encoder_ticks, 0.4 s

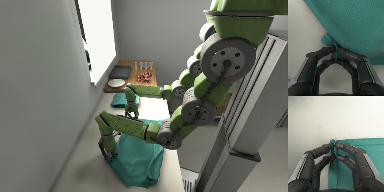R joints -13 16 -2 78 143 112 -33, 499 -103 13, 0 0 -100, -99 -16 0, 0, tips 18 -10 143, 18 5 142, -18 8 143, -18 -8 143. L joints 1 10 3 80 33 -111 10, 498 216 15, 3 5 -100, -90 43 0, 0, tips 18 9 143, 18 -6 142, -18 -8 143, -18 8 143. Torso joints 823. Base. Camera 158 609 711, 28 -80 -53, -94 -33 1
1902,2226,2028,2933,3680,3319,1675,0,18,-10,143,18,5,142,-18,8,143,-18,-8,143,2056,2166,2077,2958,2427,782,2162,0,18,9,143,18,-6,142,-18,-8,143,-18,8,143,823,0,0,2048

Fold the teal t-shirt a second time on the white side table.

1901,2223,2029,2936,3679,3320,1675,0,18,13,130,18,-23,123,-18,-24,122,-18,23,123,2058,2162,2078,2963,2428,778,2161,0,18,-14,130,18,23,124,-18,25,122,-18,-24,122,822,0,0,2048
